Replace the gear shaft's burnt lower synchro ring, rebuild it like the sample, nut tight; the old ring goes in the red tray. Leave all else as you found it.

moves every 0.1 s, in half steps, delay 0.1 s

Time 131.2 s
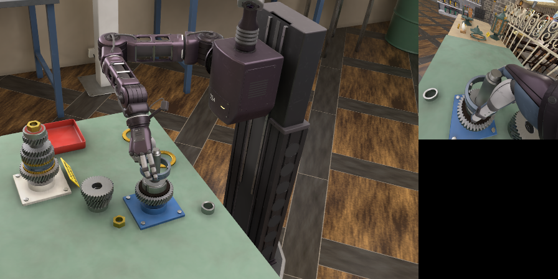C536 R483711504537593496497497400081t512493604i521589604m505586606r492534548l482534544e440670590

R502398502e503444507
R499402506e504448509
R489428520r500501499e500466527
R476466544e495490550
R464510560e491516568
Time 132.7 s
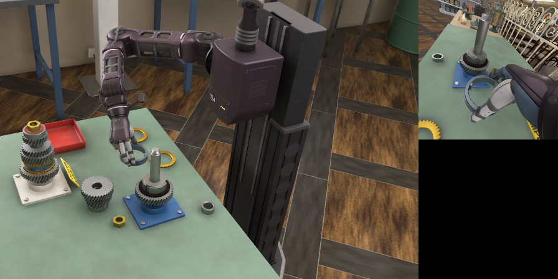C536 R464729534537593496497497400081t512493604i520588605m505586606r491536547l482535543e442679624

R496576507
R500570502
R500556500
R500542500
R502526498
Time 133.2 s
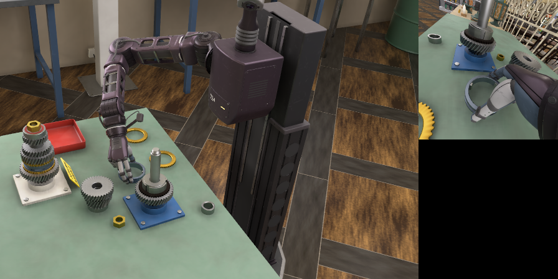C536 R463748536537593496497497400081t512493604i520588605m505586606r491536547l482535543e444689624

R502512498
hold
hold
R502506500t500513502i499493502m501492500
Rt499500500i499500500m499500500
Rt500498499i500501499m500502500
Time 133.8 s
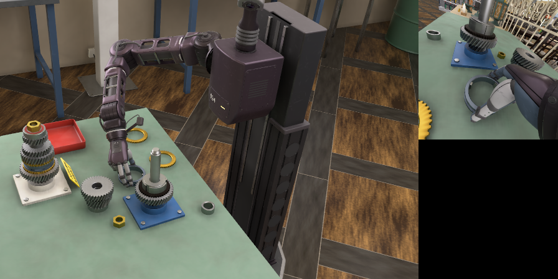C536 R463750536537593495497496400081t513493604i520589604m505586606r491536547l482535543e444691624

hold
hold
Rt499500500i500499501
Ri500498501m499501501
Ri500499501
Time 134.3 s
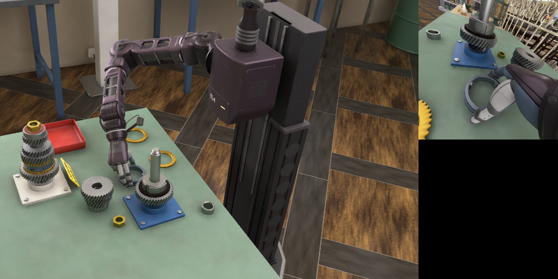C536 R462750536537593495497496400081t513490603i520590604m506587605r491536547l482535543e444691624

Ri500501500m498502501
R502500498i500500501
R500484500i500499500
R497464495e494476501
R498440479502500498500t500499500i500501500r500499501l500500501e487466483
R501424457501498496500i500500501m501500499r500498503l501498502
